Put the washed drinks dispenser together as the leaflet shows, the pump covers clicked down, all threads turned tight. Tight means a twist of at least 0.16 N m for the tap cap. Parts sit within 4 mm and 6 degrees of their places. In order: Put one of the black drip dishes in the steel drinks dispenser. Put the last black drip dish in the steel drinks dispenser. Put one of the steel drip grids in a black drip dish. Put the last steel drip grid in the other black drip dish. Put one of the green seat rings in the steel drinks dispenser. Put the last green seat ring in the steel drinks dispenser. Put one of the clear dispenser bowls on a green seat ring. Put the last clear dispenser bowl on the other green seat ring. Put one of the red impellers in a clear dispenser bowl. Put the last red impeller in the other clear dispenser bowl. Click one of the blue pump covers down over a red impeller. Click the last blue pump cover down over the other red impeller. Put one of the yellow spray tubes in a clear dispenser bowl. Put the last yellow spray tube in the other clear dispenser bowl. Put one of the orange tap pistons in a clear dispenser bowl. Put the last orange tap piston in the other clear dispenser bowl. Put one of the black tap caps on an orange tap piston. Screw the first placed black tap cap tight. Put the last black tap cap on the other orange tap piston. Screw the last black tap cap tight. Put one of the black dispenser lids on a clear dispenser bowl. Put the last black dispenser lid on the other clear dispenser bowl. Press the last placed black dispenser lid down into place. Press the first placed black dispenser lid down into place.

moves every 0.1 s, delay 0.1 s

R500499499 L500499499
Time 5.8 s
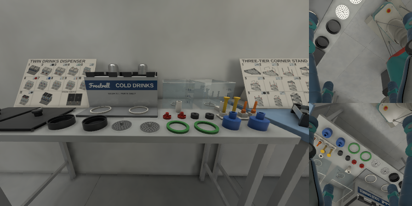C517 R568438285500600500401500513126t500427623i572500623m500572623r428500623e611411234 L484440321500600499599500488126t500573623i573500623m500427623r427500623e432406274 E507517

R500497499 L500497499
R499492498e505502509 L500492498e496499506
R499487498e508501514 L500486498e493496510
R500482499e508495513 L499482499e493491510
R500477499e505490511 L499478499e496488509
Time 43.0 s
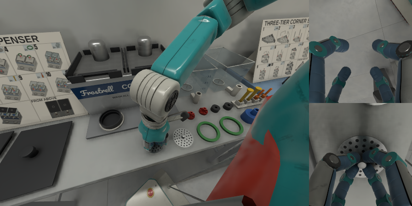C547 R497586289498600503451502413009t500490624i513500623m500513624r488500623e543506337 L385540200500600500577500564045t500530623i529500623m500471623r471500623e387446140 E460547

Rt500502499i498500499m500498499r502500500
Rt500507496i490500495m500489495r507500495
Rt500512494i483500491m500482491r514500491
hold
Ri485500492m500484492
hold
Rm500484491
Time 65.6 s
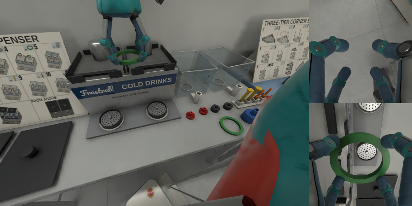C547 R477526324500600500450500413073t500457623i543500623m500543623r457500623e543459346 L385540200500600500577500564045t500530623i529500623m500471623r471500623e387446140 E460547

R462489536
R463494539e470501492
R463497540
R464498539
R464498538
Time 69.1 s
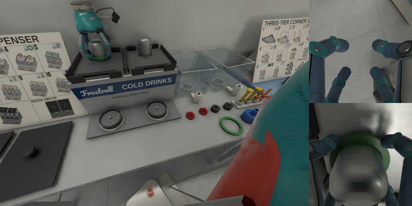C547 R445543356500600500449500414073t500456623i542500623m500543623r456500623e512475333 L385541200500600500577500564045t500530623i529500623m500471623r471500623e387446140 E460547

R501500499i487502498r514502498
R501502499i487502498r514502498
R501503499i487502498r514502498
R501503499i487502498r514502498
R501503499i487502498r514502498
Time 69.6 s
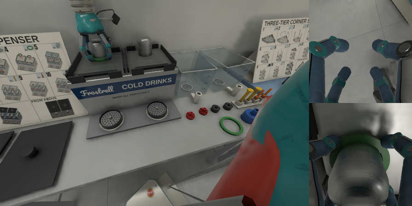C547 R445544356500600500449500414073t500456623i542500623m500543623r456500623e512476333 L385541200500600500577500564045t500530623i529500623m500471623r471500623e387446140 E460547

R501503499i487502498r514502498
R501498499i487502498r514502498
Ri487502498r514502498
Ri487502498r515502498
Ri487502498r514502498
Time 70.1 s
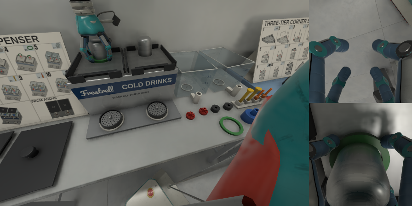C547 R445545356500600500449500414073t500456623i542500623m500542623r456500623e512476333 L385541200500600500577500564045t500530623i529500623m500471623r471500623e387446140 E460547

Ri487502498r515502498
Ri487502498r515502498
Rt500509499i488502498m500488498r513502498
Rt500504499i495501499m500495499r506501499
Rt500499500i501500500m500501500r499500500
Rt500498500i502500500m500502500r498500500
Rt500497500i503500500m500503500r497500500
Rt500496500i504500500m500504500r497500500
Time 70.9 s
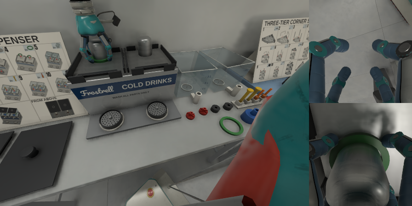C547 R445545356500600500449500414077t500454623i544500623m500544623r454500623e512476333 L385541200500600500577500564045t500530623i529500623m500471623r471500623e387446140 E460547

Rt500494500i507500500m500507500r494500500
Ri506500500r495500500
Rr497500500
R500497499
R500491499
R501481500
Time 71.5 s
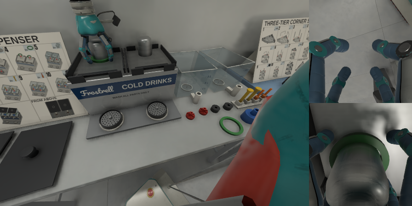C547 R445545356500600500449500414090t500448623i551500623m500551623r449500623e512476333 L385541200500600500577500564045t500530623i529500623m500471623r471500623e387446140 E460547

R501470500
R501461499
R505458498
R513459496i501500500m500501500r499500500
R526465493t500497500i504500500m500503500r497500500e531476516
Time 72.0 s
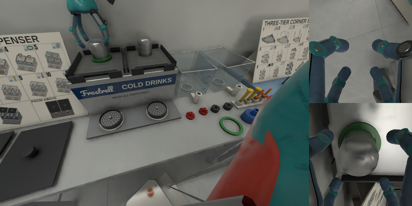C547 R447527355500600500450500414090t500448623i551500623m500551623r449500623e518465337 L385541200500600500577500564045t500530623i529500623m500471623r471500623e387446140 E460547

R538470490
R546476488499501500500
R549482487i501500500
R550486487499501499500m500501500
R551489487e550489507
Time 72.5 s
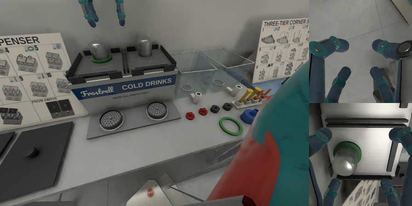C547 R465515351500600500449500414095t500445623i555500623m500554623r446500623e538458345 L385541200500600500577500564045t500530623i529500623m500471623r471500623e386446141 E460547

R552492488499501500500e551489503
R553495489
R552499491
R551504493499501500500
R551510495
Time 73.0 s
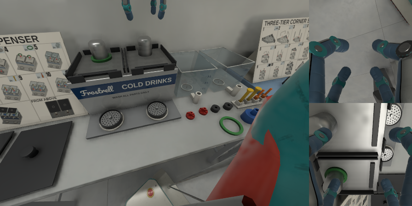C547 R496511345500600500448500415096t500445623i555500623m500554623r446500623e571452345 L385540200500600500577500564045t500530623i529500623m500471623r471500623e387446140 E460547

R551514497
R549518499500501499500
R547522502
R544527504
R543530505500501500500
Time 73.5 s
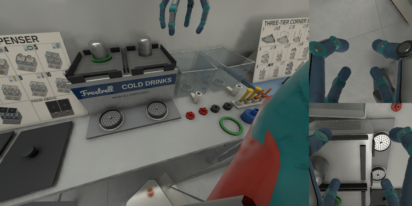C547 R519520344500600500446500416096t500445623i555500623m500554623r446500623e591452339 L385540200500600500577500564045t500530623i529500623m500471623r471500623e387446140 E460547

R541532502
R540533498500501500500
R538533493
R537534488
R534533481500501500500
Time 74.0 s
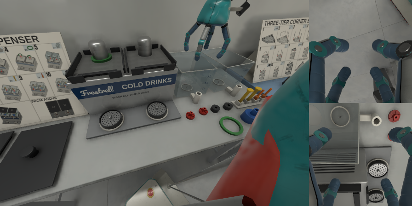C547 R542538345500600500445500416096t500445623i555500623m500554623r446500623e605453330 L385540200500600500577500564045t500530623i529500623m500471623r471500623e387446140 E460547

R532532476
R529531471500501500500
R527531467
R524529464500501500500
R522528461
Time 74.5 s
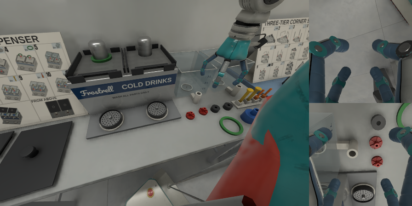C547 R558556332500600500444500417096t500445623i555500623m500554623r446500623e611454325 L385540200500600500577500564045t500530623i529500623m500471623r471500623e387446140 E460547

R520527460499501500500
R520527460e500516504
R519526463
R517523468
R513520477
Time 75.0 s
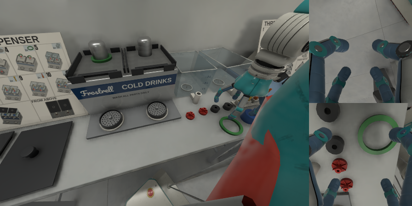C547 R570573309500600500443500418096t500445623i555500623m500554623r446500623e613464325 L385541200500600500577500564045t500530623i529500623m500471623r471500623e387446140 E460547

R507516488
R502510496
hold
hold
hold
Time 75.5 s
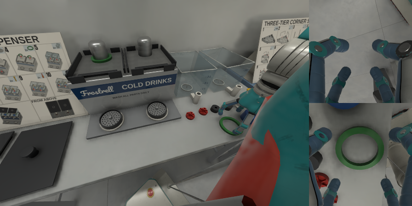C547 R573580305500600500443500418096t500445623i555500623m500554623r446500623e613469326 L385541200500600500577500564045t500530623i529500623m500471623r471500623e386446140 E460547

hold
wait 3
R500506501
R499513501
R499516500
R500514500
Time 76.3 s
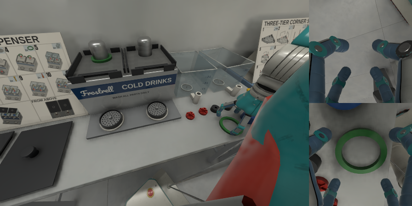C547 R572583305500600500443500418096t500445623i555500623m500554623r446500623e612472326 L385541200500600500577500564045t500530623i529500623m500471623r471500623e386446140 E460547

R500508499500500501500
hold
R500500500
hold
hold
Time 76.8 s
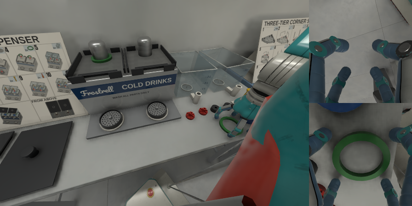C547 R572587305499600500443500418096t500445623i555500623m500554623r446500623e611476327 L385541200500600500577500564045t500530623i529500623m500471623r471500623e386446140 E460547

R500500500
R500501499
R500502499
R501503500
R501503500
R500502500
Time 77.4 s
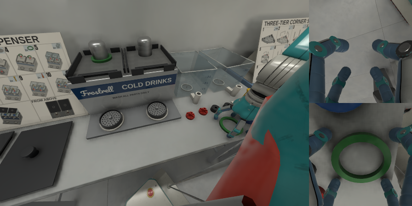C547 R572588305499600500443500418096t500445623i555500623m500554623r446500623e611477327 L385541200500600500577500564045t500530623i529500623m500471623r471500623e386446140 E460547

R500499500
hold
hold
hold
hold
hold
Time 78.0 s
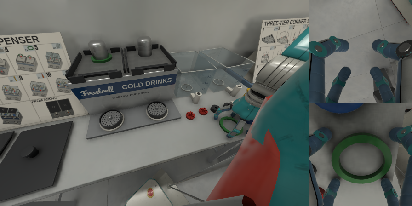C547 R572588305500600500443500418096t500445623i555500623m500554623r446500623e611477327 L385541200500600500577500564045t500530623i529500623m500471623r471500623e387446140 E460547

Rt500509500i491500500m500492500r509500500
Rt500502500i498500500m500498500r503500500
Rt500506500i492500500m500492500r508500500
Rt500508500i488500500m500488500r512500500
Rt500510499i485500499m500486499r514500499
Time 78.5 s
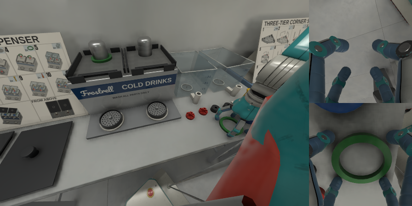C547 R572588305500600500443500418085t500450623i549500623m500548623r452500623e611477327 L385541200500600500577500564045t500530623i529500623m500471623r471500623e386446140 E460547

Rt500510499i486500499m500487499r512500499
Rt500511499i485500498m500487498r514500498
Rt500510499
hold
Rm500487498
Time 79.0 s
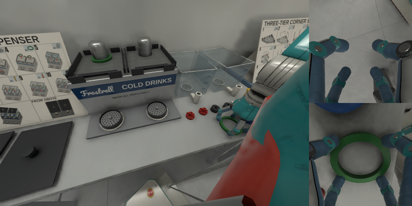C547 R572588305499600500443500418073t500456623i544500623m500542623r458500623e611477327 L385541200500600500577500564045t500530623i529500623m500471623r471500623e386446140 E460547

hold
R500495501
R498489503
R495481510
R490474521
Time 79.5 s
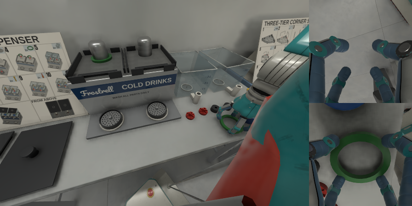C547 R572585306500600500443500418073t500456623i544500623m500542623r458500623e611475327 L385541200500600500577500564045t500530623i529500623m500471623r471500623e386446140 E460547

R486470530
R483468535500499500500
R480466535
R478465533500499500500
R476464529500499500500
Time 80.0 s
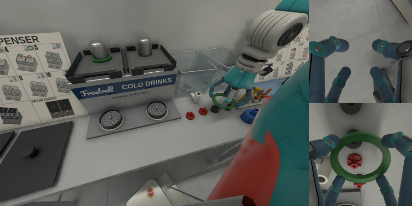C547 R563569323500600500444500417073t500456623i544500623m500542623r458500623e610461327 L385541200500600500577500564045t500530623i529500623m500471623r471500623e386446140 E460547

R472463526501499500500
R469463521500498500500
R467463517
R465463514500499500500
R463464511
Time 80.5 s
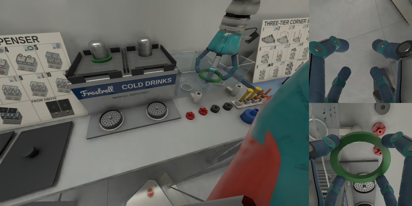C547 R545547335500600500446499416073t500456623i544500623m500542623r458500623e606454329 L385541200500600500577500564045t500530623i529500623m500471623r471500623e386446140 E460547

R462465509500499500500
R461466510500499500500
R460469512500499500500
R459471515501499500500e466499518
R458475519501499500500e465497517
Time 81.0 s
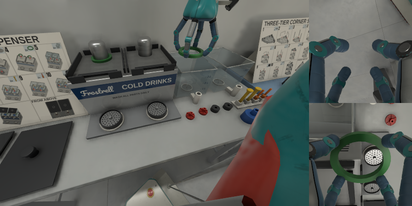C547 R525531340500600499448499415073t500456623i544500623m500542623r458500623e596454336 L385541200500600500577500564045t500530623i529500623m500471623r471500623e386446140 E460547

R457479523500499500500i486501498r513501498
R458485527500499500500i486501498r513501498
R459490531i486501498r513501498
R460494533501499500500i486501498r513501498
R461496534i486502498r513502498
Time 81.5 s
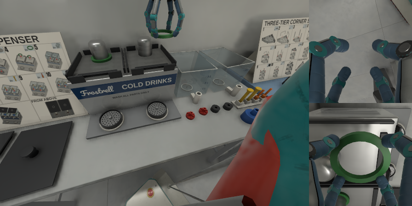C547 R503523354500600499449499414073t500456623i544500623m500542623r458500623e576455345 L385540200500600500577500564045t500530623i529500623m500471623r471500623e387446140 E460547

R465499531501499500500i486502498r513502498
R471501526i486502498r513502498
R481505518i486502498r513502498e477504501
R492509508i486502498r513502498
R499509502i486502498r513502498
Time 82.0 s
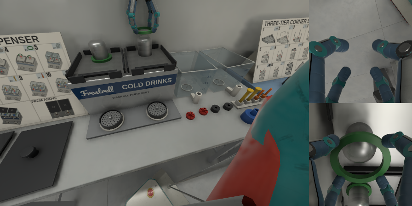C547 R487525368500600500450500413073t500456623i544500623m500542623r458500623e556460347 L385541200500600500577500564045t500530623i529500623m500471623r471500623e387446140 E460547

Ri486502498r513502498
R500500500i486502498r513502498
R500499499i486502498r513502498
Ri486502498r513502498
R501501500i486502498r513502498
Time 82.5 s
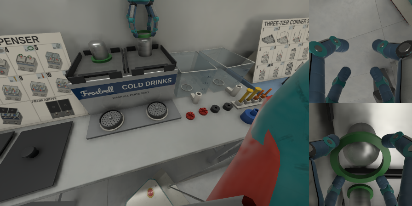C547 R487527368500600500450500413073t500456623i544500623m500542623r458500623e556461347 L385541200500600500577500564045t500530623i529500623m500471623r471500623e386446140 E460547

R501506500i486502498r513502498
R501510500i486502498r513502498
R501511501i486502498r513502498
R500511501i486502498r513502498
R500513500i486502498r513502498
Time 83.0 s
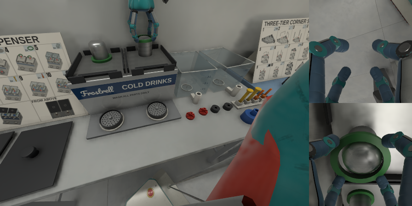C547 R487531368500600500450500413073t500456623i544500623m500542623r458500623e556463348 L385541200500600500577500564045t500530623i529500623m500471623r471500623e386446140 E460547

R500517501i486502498r513502498
R499520501i485502498r512502498
R499518501i485502498r512502498
R499516501i486503498r512503498
R499511501i485503498r512503498
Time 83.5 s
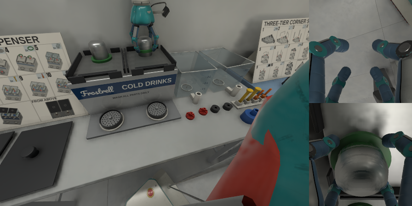C547 R487541368500600500450500414073t500456623i544500623m500543623r458500623e554468348 L385541200500600500577500564045t500530623i529500623m500471623r471500623e386446140 E460547

R499506501i485503498r512503498
Ri485503498r512503498
Ri485503498r512503498
R499498501i485503498r512503498
R499499501i485503498r512503498
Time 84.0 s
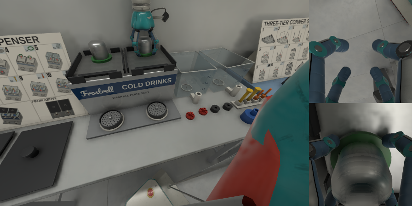C546 R487543368500600500450500414073t500456623i544500623m500543623r458500623e554470348 L385541200500600500577500564045t500530623i529500623m500471623r471500623e386446141 E460547

R499500501i485503498r512503498
R498502502i485503498m500486498r512503498
R498503502i485503498r512503498
R498503502i486503498r512503498
R498503502501499501500i486503498r512503498
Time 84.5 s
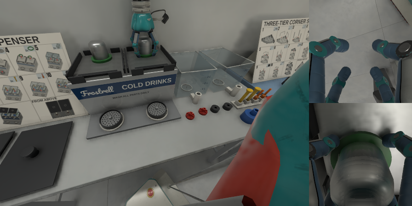C546 R487545368500600500450500413073t500456623i544500623m500542623r458500623e553471348 L385541200500600500577500564045t500530623i529500623m500471623r471500623e386446141 E460547

R500499500500500500500t500508499i486503498m500487498r512503498
R499499501500500500500i485503498r511503498
Ri485503498m500486498r512503498
Ri485503498m501487498r511503498
Ri484503498m501487498r511503498
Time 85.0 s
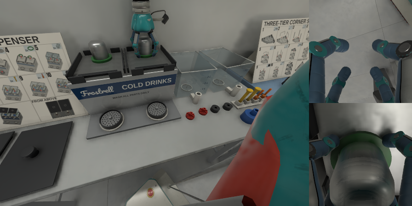C546 R487545368500600499450500413073t500456623i545500623m500542623r459500623e554471348 L385541200500600500577500564045t500530623i529500623m500471623r471500623e386446141 E460547

Ri485503498m501487498r512503498
Ri486503498m501489498r510503498
R498498502501500501500t500503500i494501500m500495500r505501500
Rt500499500i501500500m500501500r499500500
Rt500498500i502500500m500501500r498500500
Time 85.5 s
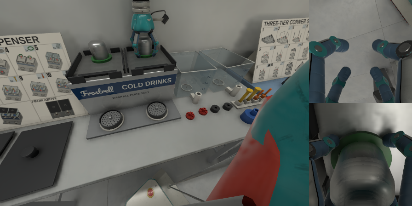C546 R487545368500600500450500413074t500456623i546500623m500543623r458500623e554471348 L385541200500600500577500564045t500530623i529500623m500471623r471500623e386446141 E460547

Rt500497500i502500500m500502500r497500500
Rt500496500i502500500m500503500r495500500
Rt500494500i505500500m500508500r491500500
Ri505500500m500507500
Ri503500500m500504500r495500500
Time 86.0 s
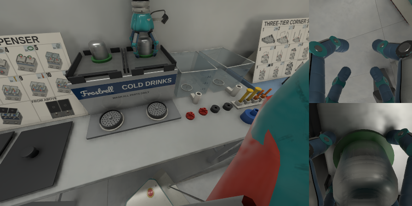C547 R487545369500600500450500413086t500450623i551500623m500549623r452500623e554471347 L385541200500600500577500564045t500530623i529500623m500471623r471500623e386446140 E460547

R501498499i499500500
hold
R501496500
R500489500
R500480499
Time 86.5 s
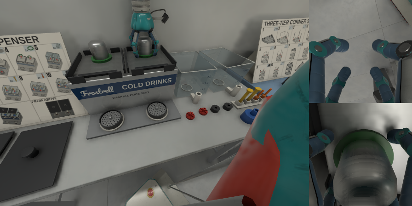C547 R487543369499600500450500413090t500448623i552500623m500551623r449500623e554470347 L385541200500600500577500564045t500530623i529500623m500471623r471500623e386446140 E460547

R501471498
R504466496
R511464491
R517465485
R521469482
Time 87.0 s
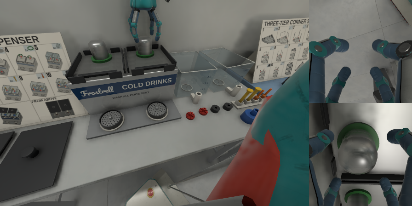C547 R490528366499600500450500413090t500448623i552500623m500551623r449500623e558463347 L385541200500600500577500564045t500530623i529500623m500471623r471500623e387446140 E460547

R521475482
R517483485e519486496
R510488490
R505493495
hold
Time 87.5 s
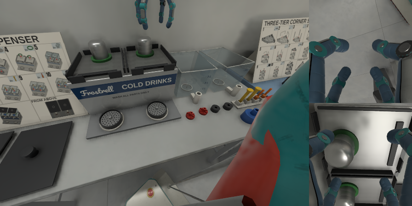C547 R498518359500600501450500413090t500448623i552500623m500551623r449500623e570455346 L385541200500600500577500564045t500530623i529500623m500471623r471500623e387446140 E460547

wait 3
R500499499
hold
R500499498
hold
hold
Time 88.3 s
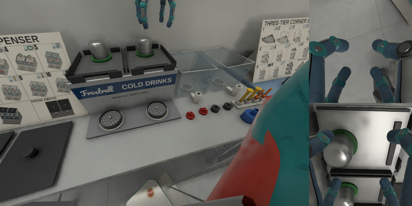C547 R498518359500600500450500413090t500448623i552500623m500551623r449500623e569455346 L385541200500600500577500564045t500530623i529500623m500471623r471500623e387446140 E460547

R501499500
B500500493
B500500478
B500500460
R502498500 L501499500 B500499448
L500499501 B500497447
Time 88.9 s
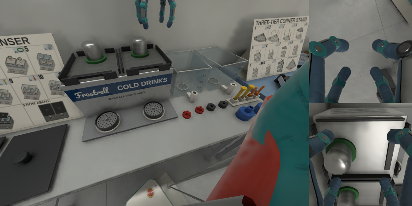C546 R498518359500600501450500413090t500448623i552500623m500551623r449500623e569455346 L385541200500600500577500564045t500530623i529500623m500471623r471500623e387446140 E460547

R500499500499501500500 B500496454
R500499499 B500495471
R500499499500500500500
R499499499 L501499498
hold
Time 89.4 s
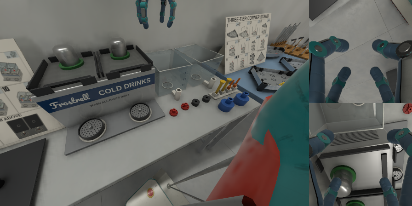C547 R498518359500600500450499414090t500448623i552500623m500551623r449500623e570455346 L385541200500600500577500564045t500530623i529500623m500471623r471500623e387446140 E460547

hold
hold
B500500500 E500499
E502490
E505476
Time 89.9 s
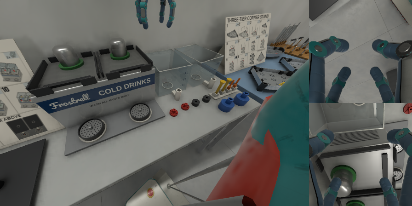C546 R498518359500600500450500413090t500448623i552500623m500551623r449500623e569455346 L385541200500600500577500564045t500530623i529500623m500471623r471500623e387446140 E460547

E507469
E506475
hold
hold
hold
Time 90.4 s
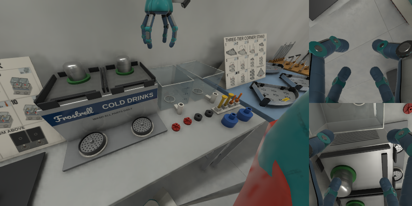C540 R501520358500600500448500415090t500448623i552500623m500551623r449500623e572457343 L384543202500600500578500562045t500530623i529500623m500471623r471500623e384448142 E462540

hold
hold
hold
R501496501500502500500t500495500i505500500m500505500r495500500
R503493502500506500500t500492500i507500500m500508500r492500500
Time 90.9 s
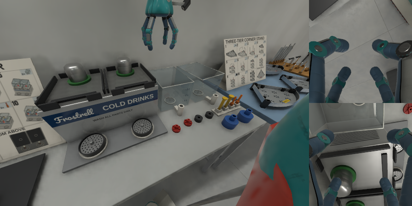C539 R502520358500600500448500415090t500448623i552500623m500551623r449500623e573457343 L384543202500600500578500562045t500530623i529500623m500471623r471500623e384449142 E462540

R504492502500511500500
R504493503500515500500i504500500
R504493504500517500500t500499500
R504492504500519500500
R505492504500520500500
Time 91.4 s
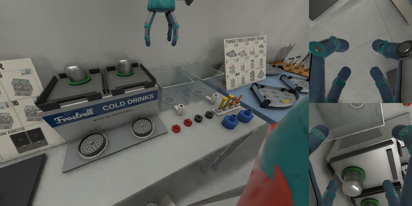C539 R503517359500600500431500428105t500441623i559500623m500559623r441500623e574456342 L384543202500600500578500562045t500530623i529500623m500471623r471500623e384449142 E462540

R505493504500519500500
R505493504500519500500
R505493505500519500500
R505494505500519500500
R505495505500519500500
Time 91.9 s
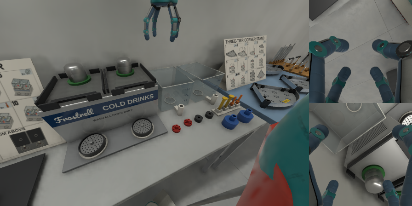C539 R506514362500600500410500457105t500441623i559500623m500559623r441500623e576455342 L384543202500600500578500562045t500530623i529500623m500471623r471500623e384449142 E462540

R506496506500519500500e504495498
R506497507500519500500
R506498506500519500500
R506499506500519500500
R506500506500519500500
